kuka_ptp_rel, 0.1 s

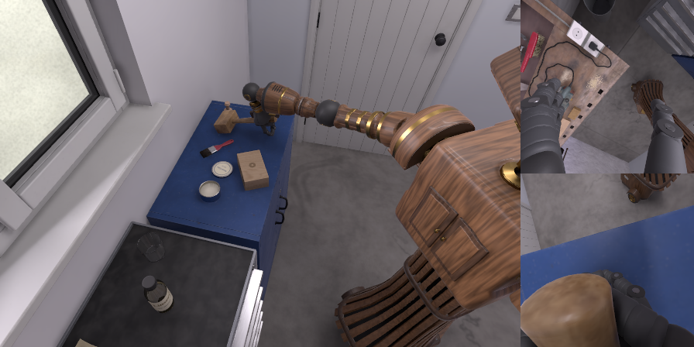R joints 32 62 33 41 -108 -95, 324 -779 938, -33 17 -93, 67 74 -10, 0, tips 0 -12 143, 23 -35 48, 0 -3 147, -23 -33 49. L joints -33 135 42 -37 95 -122, 509 687 1335, 0 0 -100, 0 -100 0, 126, tips 0 76 145, 23 -74 147, 0 -74 147, -23 -74 147. Torso joints 808. Camera 704 226 1925, -20 -61 -76, -95 32 -1

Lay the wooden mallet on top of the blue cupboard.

R: PTP_REL {A1 0.35, A2 -0.14, A3 -0.25, A4 -0.39, A5 -0.01, A6 -0.12}
L: PTP_REL {A1 -0.35, A2 0.09, A3 -0.35, A4 0.22, A5 0.06, A6 -0.14}
